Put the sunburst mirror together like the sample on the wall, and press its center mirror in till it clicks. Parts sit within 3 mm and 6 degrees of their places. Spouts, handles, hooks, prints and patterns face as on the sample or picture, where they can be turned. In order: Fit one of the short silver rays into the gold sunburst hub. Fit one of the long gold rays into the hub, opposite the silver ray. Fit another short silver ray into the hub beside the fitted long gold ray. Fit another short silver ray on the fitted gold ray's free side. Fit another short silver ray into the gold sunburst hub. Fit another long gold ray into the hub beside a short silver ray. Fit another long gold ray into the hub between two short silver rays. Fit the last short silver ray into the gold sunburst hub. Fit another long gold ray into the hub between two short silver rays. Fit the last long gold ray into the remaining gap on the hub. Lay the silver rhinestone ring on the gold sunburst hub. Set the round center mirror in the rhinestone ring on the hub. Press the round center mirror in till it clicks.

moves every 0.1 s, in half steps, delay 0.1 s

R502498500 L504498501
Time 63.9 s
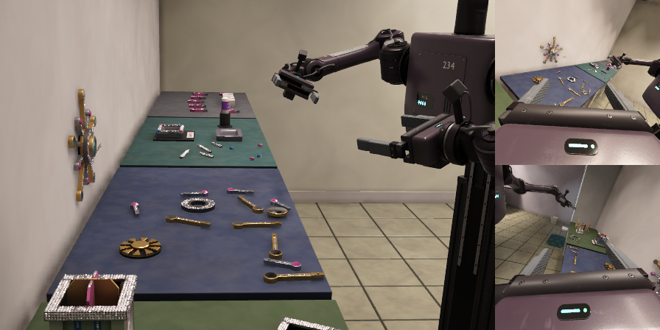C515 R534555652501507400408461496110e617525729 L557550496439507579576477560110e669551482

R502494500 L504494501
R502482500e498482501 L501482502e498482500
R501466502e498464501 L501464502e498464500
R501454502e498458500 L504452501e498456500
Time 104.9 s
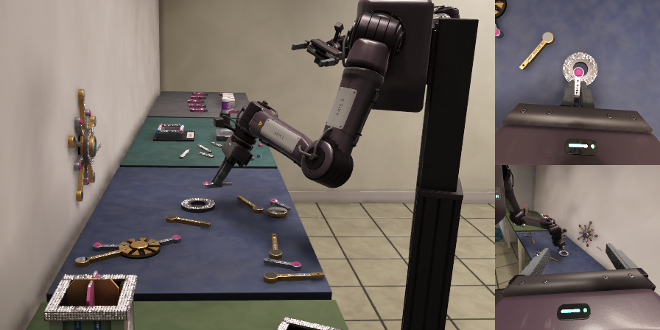C515 R547535727435507425429461558110e661506729 L477617623450586489477499597010e544581554

L452498397500466502500
L452500397498466500500
L451500399498466500500
L451498399500466500500
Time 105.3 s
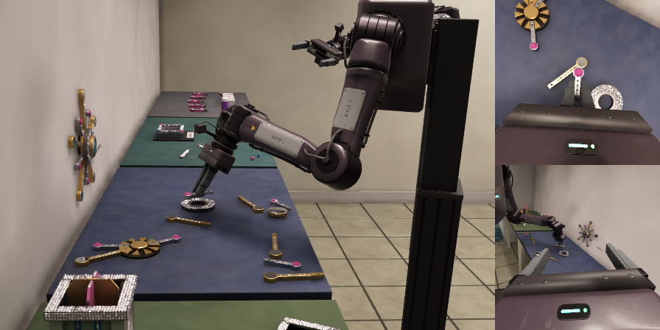C515 R547535727435507425429461558110e661506729 L466617601455586476453500588010e548581549

L452498397500466500500
L454498398500466502500
L454498398500468502500
L453498399500468500500
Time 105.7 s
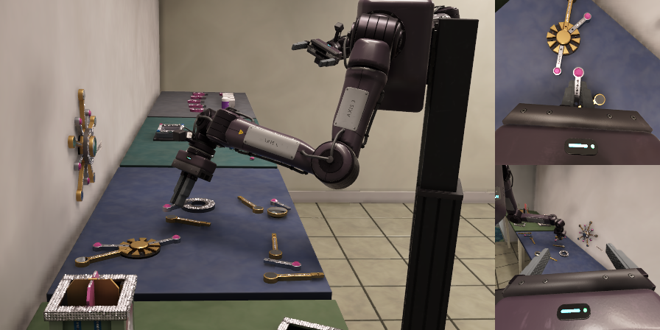C515 R547535728435507425429461558110e661506729 L455617578462586465432500573010e547580548

L453498399500466500500
L453498399500466502500
L453498399500468502500
L453500399500468500500
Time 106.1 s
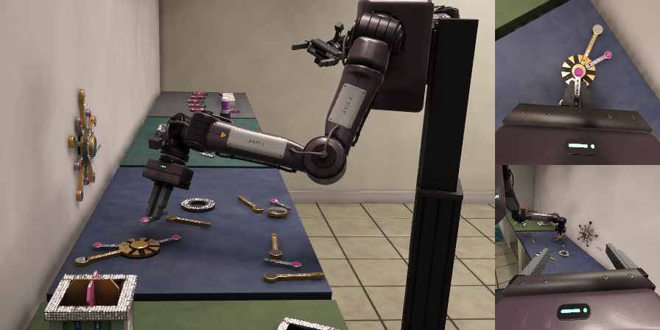C515 R547535728435507425429461558110e661506729 L444617556473586457415500553010e541577547

L457506402500468500500
L463526418500472502500
L473546437500480502500
L487548464500490500500
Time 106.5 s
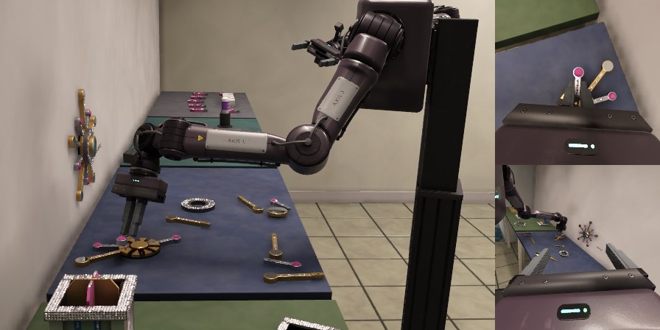C515 R547535727435507425429461558110e661506729 L434622536483586452405500532010e531571544

L499538489
L502522500500500502500
hold
hold
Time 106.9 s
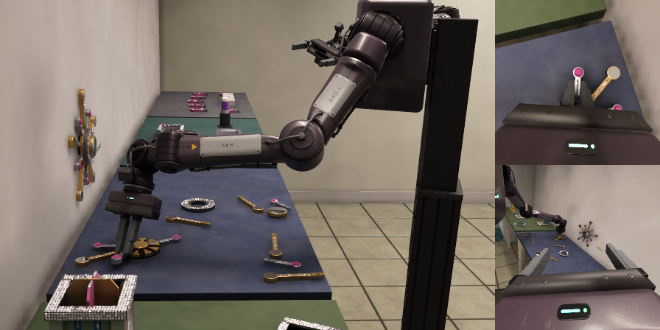C515 R547535727435507425429461558110e661506729 L433629533484586451404499530010e528568544

hold
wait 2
L503498503
hold
L502500500
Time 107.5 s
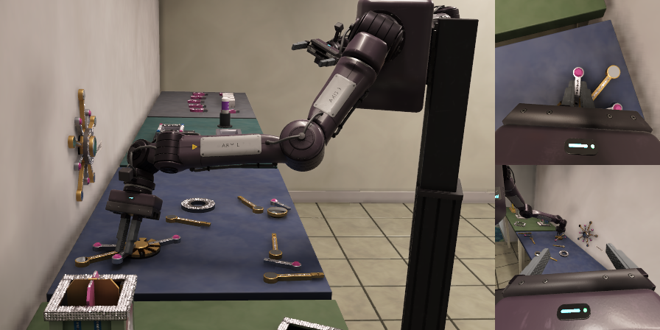C515 R547535727435507425429461558110e661506729 L433629534484586451405499530010e529569544

hold
hold
hold
L502502499
L502508499
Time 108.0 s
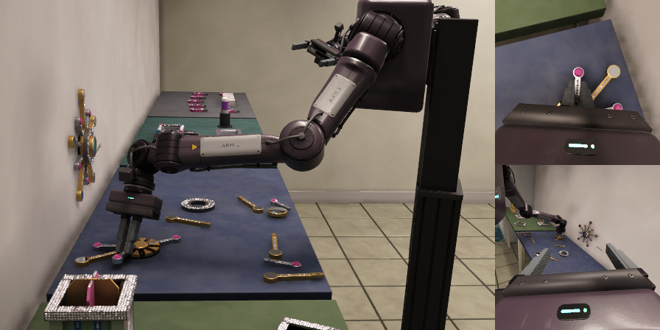C515 R547535727435507425429461558110e661506729 L433629534484586451405499530010e528569544

L502514499
L500516498
L500510498
hold
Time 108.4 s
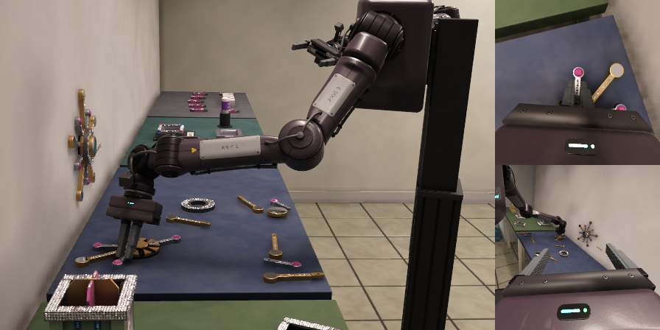C515 R547535727435507425429461558110e661506729 L433632534484586451405500530010e528568544

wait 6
L502498499500500500520
hold
hold
hold
hold
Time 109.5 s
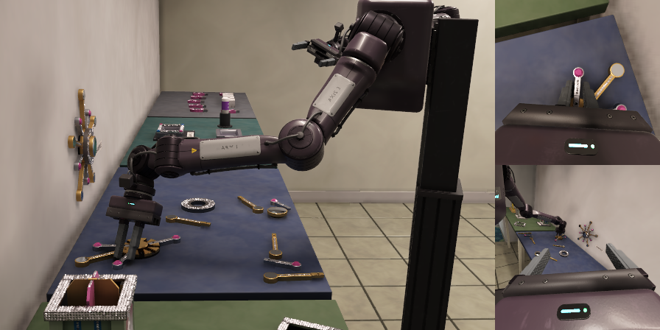C515 R547535727435507425429461558110e661506729 L433632534484586451405499530027e528568544

hold
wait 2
L500482498
L504464501500502500500
L523454514502512499500
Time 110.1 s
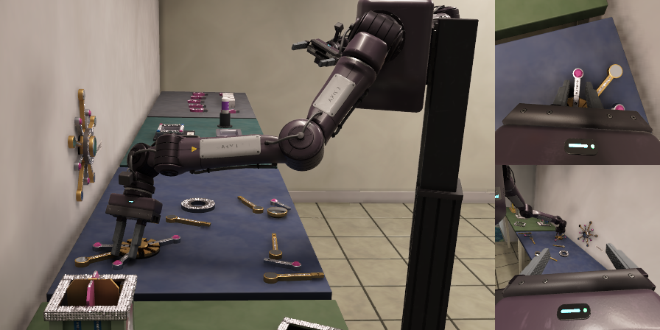C515 R547535727435507425429461558110e661506729 L433629533484586451405499530030e528568544

L545452528502524499500
L556464533502530499500e571538495
L563482537502534499500e576536501
L564492541503536497500
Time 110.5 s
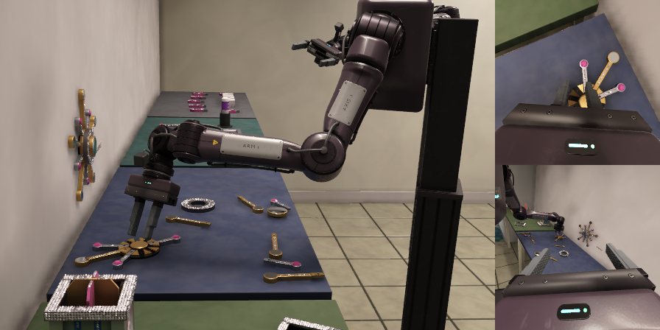C515 R547535727435507425429461558110e661505729 L443621540476587457412499547030e539574542

L564494541503536497500
L564494541505536497500
L564494541505534497500
L566494539503534497500
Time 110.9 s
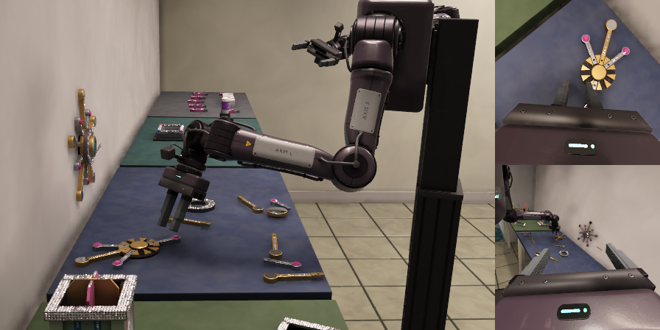C515 R547535727435507425429461558110e661506729 L457619549467589467429499570030e556581544

L566494539501536496500
L564494541501536494500
L564494541503534495500
L564494539503534497500
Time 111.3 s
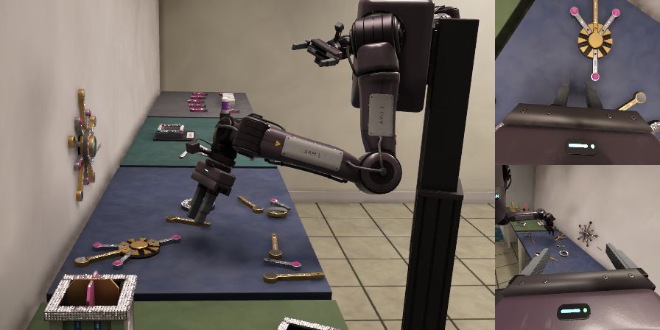C515 R547535727435507425429461558110e661506729 L471618559462590478450500587030e570584550

L566494539501536496500
L564494539501534494500
L559494536501530496500
L543496527501524496500
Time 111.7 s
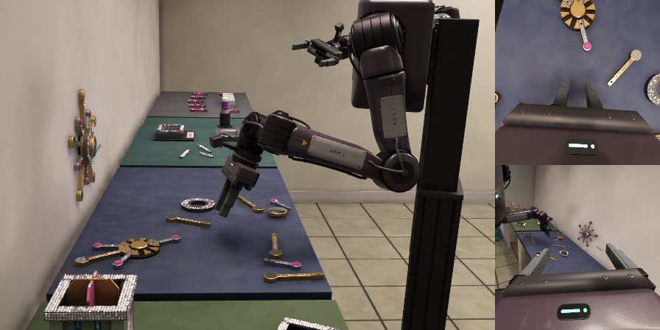C515 R547535727435507425429461558110e661506729 L485616568460591490475500597030e584586562

L527498515501516496500e525498541
L511500505e517496513
Le506500501
hold
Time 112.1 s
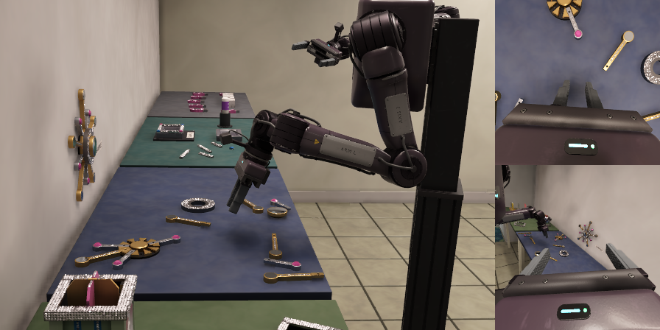C515 R547535728435507425429461558110e660505729 L490616571461592494485500599030e590585569

L502500499
B500501500
B497507500
B493519500
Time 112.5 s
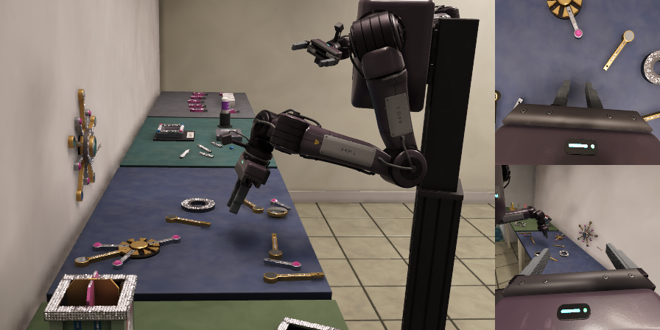C515 R547535728435507425429461558110e660505729 L491616571461592494484500599030e590585569

B489532500
B486544500
B483551500
B481555500
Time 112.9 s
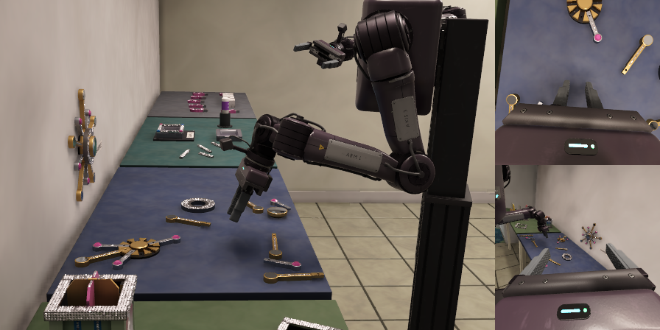C515 R548535711435507425429461558110e661505715 L491616554461592494484500599030e590585556

B481555499
B482552499
B485545500
B488535500
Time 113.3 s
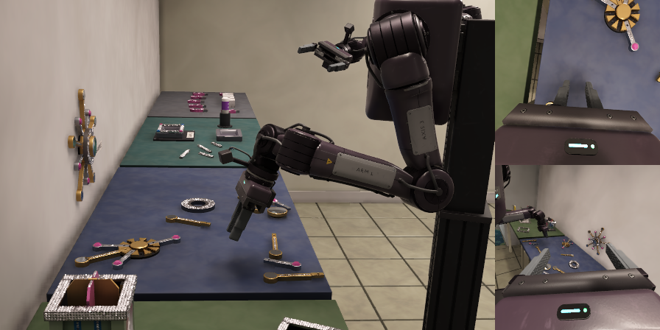C515 R549535685434507425429461558110e662505689 L492616529461592494484500599030e591585530

B492523500
B497511500
hold
hold
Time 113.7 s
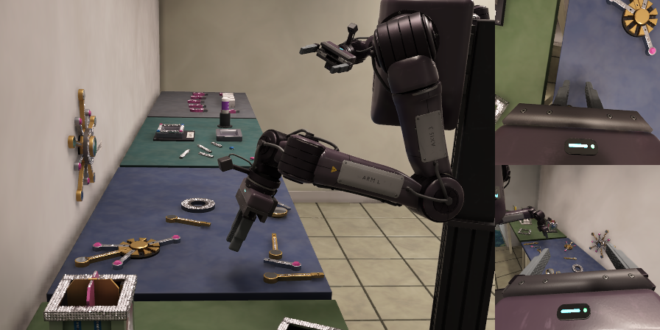C515 R549535675434507425429461558110e662505677 L492616519461592494484500599030e591585518

hold
hold
hold
hold
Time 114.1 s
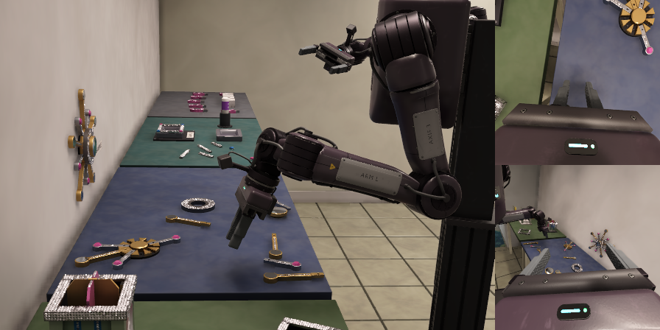C515 R549535677434507425429461558110e662505678 L492616520461592494484500599030e591585518

L500500498
hold
hold
L514500503500502500500
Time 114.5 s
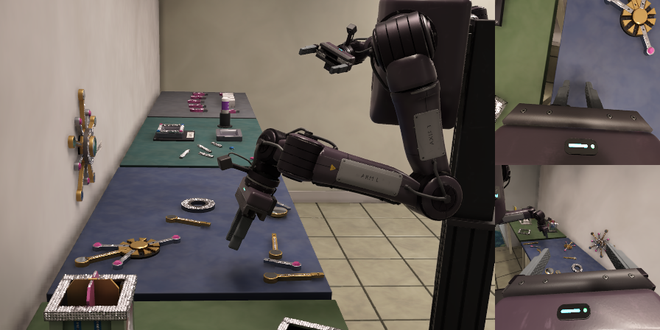C515 R549535676434507425429461558110e662505678 L492616520461592494484500599030e591585518

L531502510500506498500
L555506520500512498500
L571510530500518498500
L574514533501524494500
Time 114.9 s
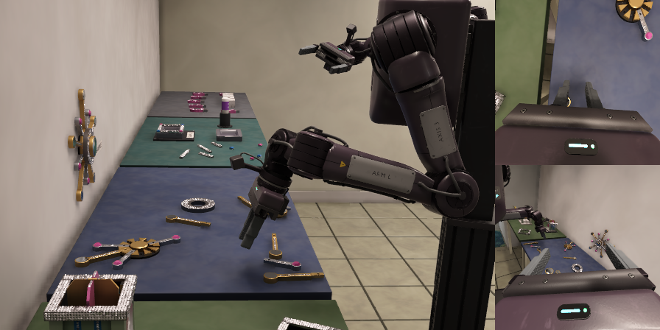C515 R549535676434507425429461558110e662505678 L500617524462592496491501600030e597583513

L567516529502530492500
L555516526502532492500
L548518522500532494500
L545522520500530494500
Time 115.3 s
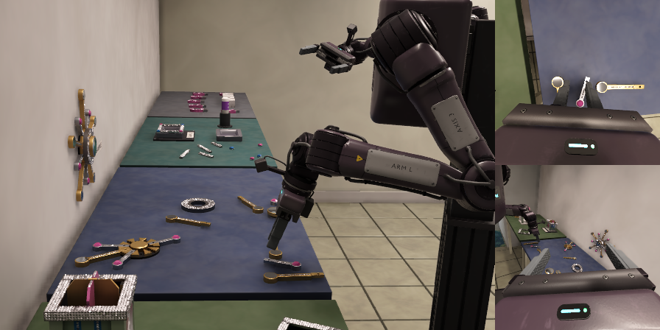C515 R549535676434507425429461558110e662505678 L514620531467594505513500599030e606574497

L539524516500526494500
L524524510501516496500
L510524502500508498500
L502516499500502500500
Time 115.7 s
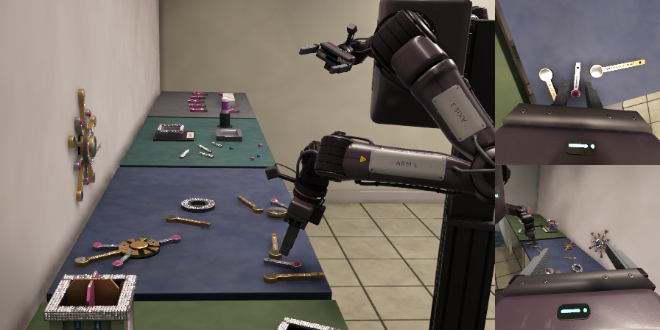C515 R549535676434507425429461558110e662505678 L521625534472595509529500596030e605565481

hold
hold
hold
L496510499
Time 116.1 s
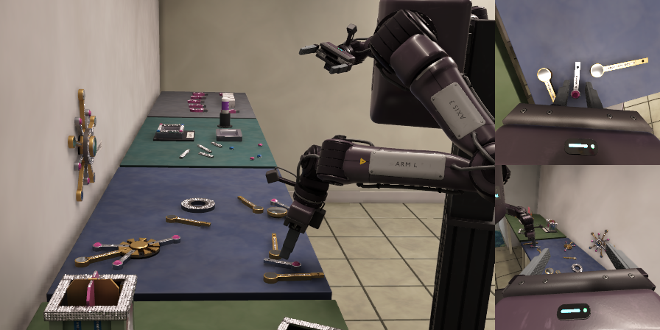C515 R549535676434507425429461558110e662505678 L521627534471595509530500595030e604563478

L494522499e489494487
L495524497
L495520497500500500470
L495514497
